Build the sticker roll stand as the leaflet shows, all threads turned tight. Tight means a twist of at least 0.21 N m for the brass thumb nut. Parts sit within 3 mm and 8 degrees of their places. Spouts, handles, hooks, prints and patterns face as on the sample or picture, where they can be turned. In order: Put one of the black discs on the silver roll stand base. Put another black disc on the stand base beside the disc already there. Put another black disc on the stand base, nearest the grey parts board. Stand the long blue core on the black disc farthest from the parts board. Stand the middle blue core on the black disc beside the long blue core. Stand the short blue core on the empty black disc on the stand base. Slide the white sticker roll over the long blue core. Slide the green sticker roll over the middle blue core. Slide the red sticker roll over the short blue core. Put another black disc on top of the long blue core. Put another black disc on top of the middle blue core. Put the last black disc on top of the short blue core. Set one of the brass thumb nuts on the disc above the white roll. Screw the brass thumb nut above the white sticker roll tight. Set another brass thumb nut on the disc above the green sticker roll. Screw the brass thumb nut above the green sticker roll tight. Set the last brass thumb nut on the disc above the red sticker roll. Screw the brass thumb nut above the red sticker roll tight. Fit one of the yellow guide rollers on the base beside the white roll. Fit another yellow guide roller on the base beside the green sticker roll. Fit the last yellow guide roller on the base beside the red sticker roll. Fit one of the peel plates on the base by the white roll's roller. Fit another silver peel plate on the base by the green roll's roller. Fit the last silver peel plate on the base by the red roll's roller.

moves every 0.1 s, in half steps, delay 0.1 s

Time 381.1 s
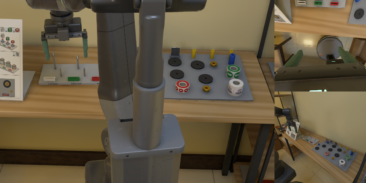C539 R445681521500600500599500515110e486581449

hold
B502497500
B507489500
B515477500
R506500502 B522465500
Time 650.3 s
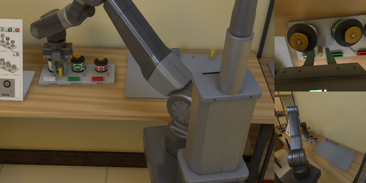C539 R426736575500600500600500503032e475618522

R502472498
R502448498
R504430498
R508424500
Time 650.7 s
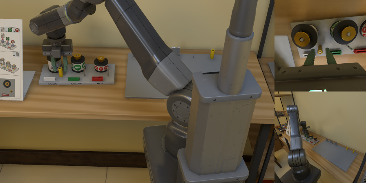C539 R426729575500600500600500503032e478614520

R528434506
R557454513
R589472519
R611484525
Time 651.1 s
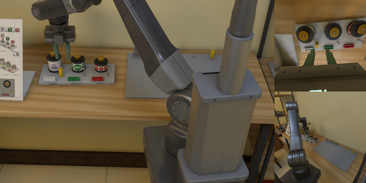C539 R434717577500600500600500503032e487606518

R623492527
R624496529
R624498529
R625500527
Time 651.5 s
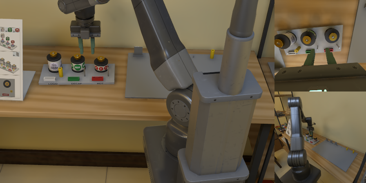C539 R459716583499600500600501503032e500600521

R625498527
R624498529
R626498530
R625498527
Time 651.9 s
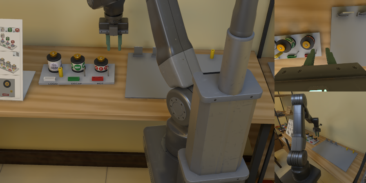C539 R486716589499600500600501503032e512596524

R625498527
R625500527
R624498529
R622498529
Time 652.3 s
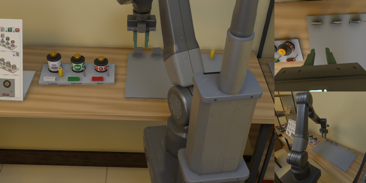C539 R512716596499600500600501503032e524595528

R622498529
R625500527
R625500527
R622500529
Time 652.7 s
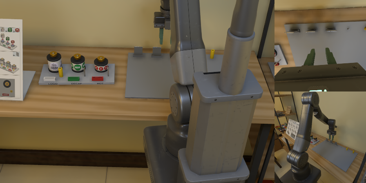C539 R538716602499600500600501503032e535597533

R622498529
R623502527
R621510527
R615522527
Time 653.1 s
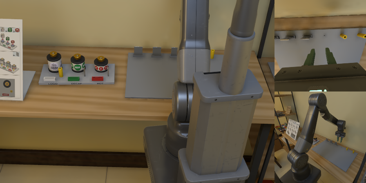C539 R565716609499600500600501503032e547601540

R595536522
R567550516502500498500
R536546508
R514530501
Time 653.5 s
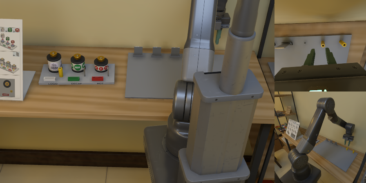C539 R583725613499600500600501504032e556608547

R502512498
hold
hold
hold
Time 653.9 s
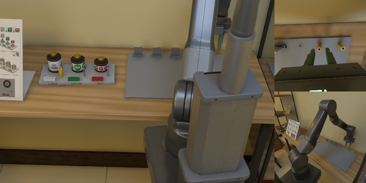C539 R584728613500600500600500503032e556609548

hold
hold
R494498498
hold
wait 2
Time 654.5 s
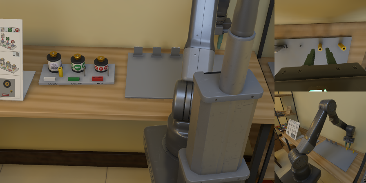C539 R583728613500600500600500504032e556609548

R498512498
R498524496
R498534496498500500500
R498534496
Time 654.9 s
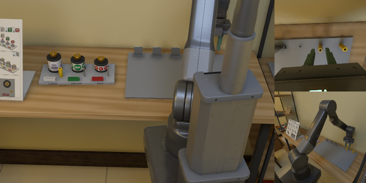C539 R583731613500600500600500503032e556611550

R498528498
R498516498
R500508498
hold
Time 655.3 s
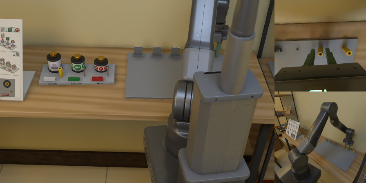C539 R583737613500600499600500504032e556613552

hold
hold
R498498498500500500468
hold
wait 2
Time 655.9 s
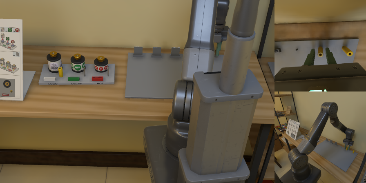C539 R583737613500600499600500503016e556613553

hold
hold
R498494498
R498488498
R498470498
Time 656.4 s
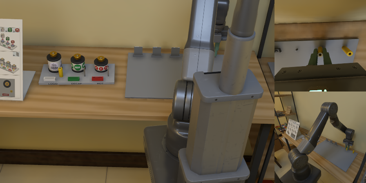C539 R583737613500600499600500503015e556613552

R496444498
R478422493
R453412485
R423424475
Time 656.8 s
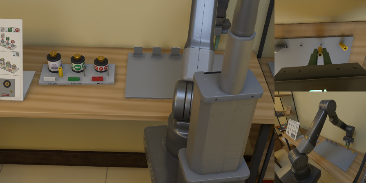C539 R580724612500600500600500503015e553605544

R398450470
R380474465500500500500
R374490464
R374496462
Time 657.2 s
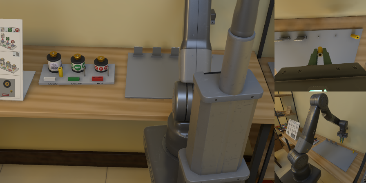C539 R558715606501600500600499503015e541597535

R376500463
R376498463
R376500465
R374498465
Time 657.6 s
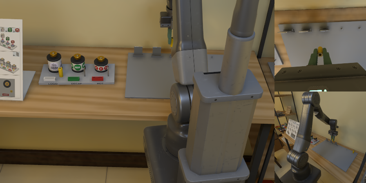C539 R531715598501600500600499503015e529594528

R374500464
R376498465
R376500463
R376498463
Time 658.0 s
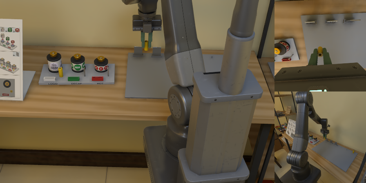C539 R505715591501600500600499503015e518594523

R376498465
R376498465502498502500
R378500465
R378502465
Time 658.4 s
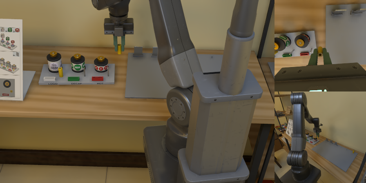C539 R478715584501600501600499504015e506596519

R380508465
R394518468
R419532475
R449534485
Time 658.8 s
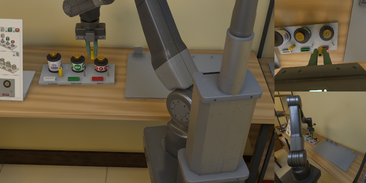C539 R454718577501600501600499504015e494601518

R478524493
R496510498
hold
hold
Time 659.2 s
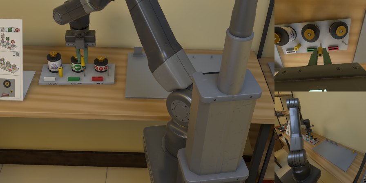C539 R449723575500600501600500504015e491603519

hold
hold
hold
R506500498
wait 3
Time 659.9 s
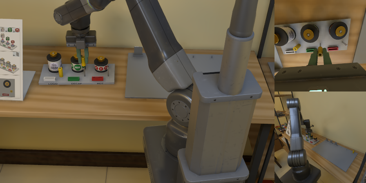C539 R449723576500600501600500504015e491603519

R504506498
R506516496498500500500
R506524496
R502528498
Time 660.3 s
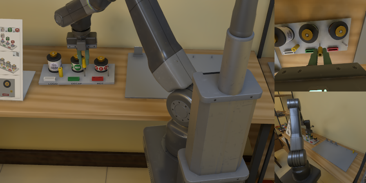C539 R450726575500600500600500504015e490605520

R502538498
R504548498
R504540498
R504526498
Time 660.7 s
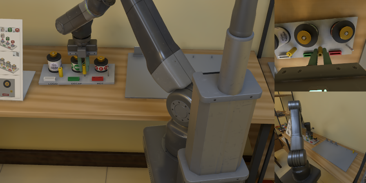C539 R449735575500600500600500504015e487609523

R504512498
hold
hold
R504498498500500500517
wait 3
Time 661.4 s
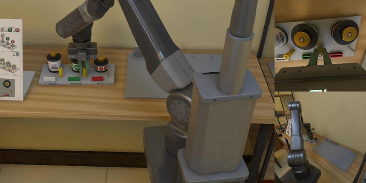C539 R449736575500600500600500504015e486610523

hold
R502498498
R500496498
R500490498
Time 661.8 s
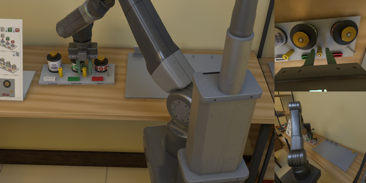C539 R450736575500600500600500504032e486610523

R502472498
R502448498
R508434500
R520434503
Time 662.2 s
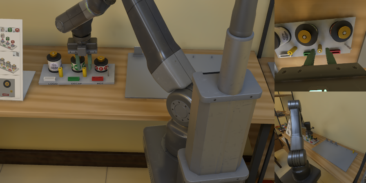C539 R450727575500600500600500504032e490605520

R546448509
R579466517
R607480524
R620490529
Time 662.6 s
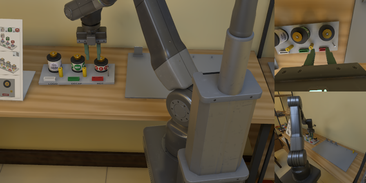C539 R465719579500600500600500504032e500599519

R626496530
R626498530
R627498528
R627498528
